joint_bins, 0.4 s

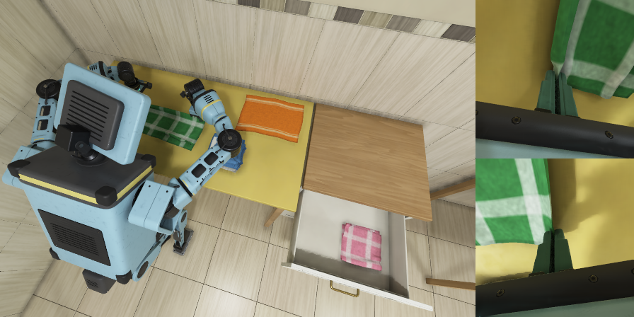R joints 125 32 -85 86 -87 98 -35, 573 -178 865, -5 -1 -100, 100 -2 -5, 2. L joints 133 31 -98 83 101 -90 -39, 582 174 859, -6 0 -100, -100 0 6, 3. Torso joints 296. Base. Camera -12 -561 1787, 41 13 -90, 29 -96 -1

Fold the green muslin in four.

140 132 137 138 144 145 135 0 144 136 132 145 144 114 141 0 128 128 128 128
